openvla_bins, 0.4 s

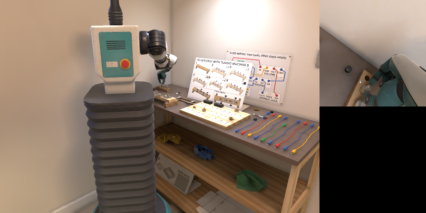R 16 -201 1824, 1 94 35, -66 -25 71, 8, tips 15 30 124, 16 63 125, 7 44 74, -10 41 66, -21 39 60. Base. Camera 510, -2 -94 -35

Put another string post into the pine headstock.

128 131 130 128 128 128 22 128 128 128 128 128 128 128 128 128 128 128 128 128 128 128 128 128 128
